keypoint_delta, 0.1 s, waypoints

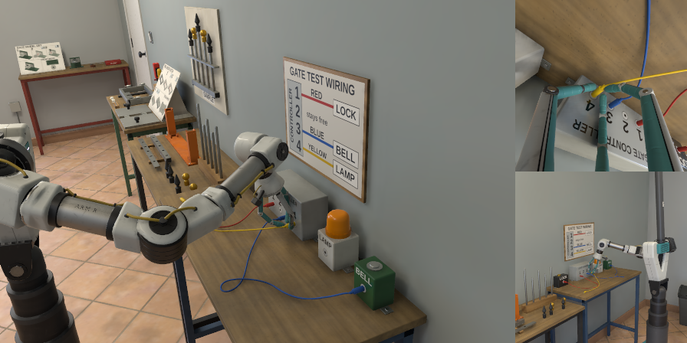R 43 674 1160, 29 93 21, -54 -2 84, 17, tips 0 -18 198, 10 9 197, -9 10 198. Base. Camera 720, -3 39 92, 100 7 0

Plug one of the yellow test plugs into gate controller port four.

R500500499506499493496499508t500497501i507501502m494500501 B500501500
